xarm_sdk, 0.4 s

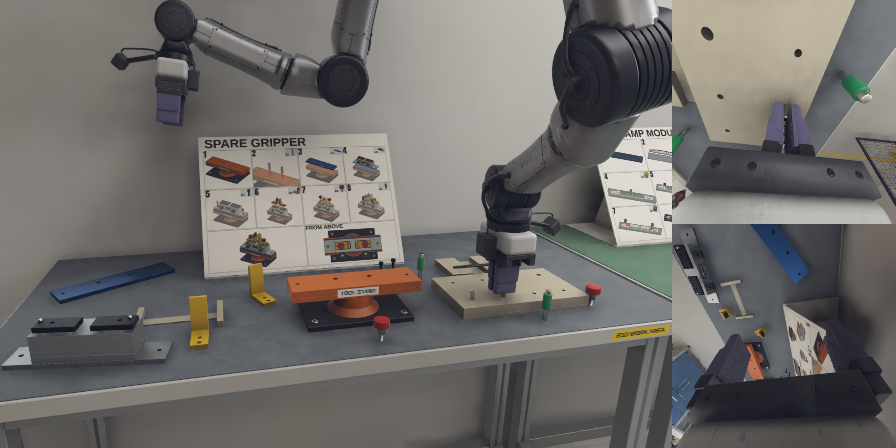R 435 -256 314, 14 13 -98, 1 -99 -13, 94. L -120 44 45, 0 0 -100, -1 100 0, 7. Base. Camera 336 771 392, -21 -94 -28, -98 21 0
right.set_servo_cartesian([434.7, -256.2, 313.6, -172.4, -8.0, -0.6])
right.set_gripper_position(850)
left.set_servo_cartesian([-120.0, 43.7, 45.2, 179.9, 0.0, -179.3])
left.set_gripper_position(59)
base.move(0.0, 0.0, 0.0)

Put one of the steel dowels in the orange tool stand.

right.set_servo_cartesian([434.7, -256.0, 313.5, -172.4, -8.0, -0.6])
left.set_servo_cartesian([-119.8, 43.9, 64.6, 179.9, 0.0, -179.3])
left.set_gripper_position(3)
base.move(-0.1, 0.0, 0.0)
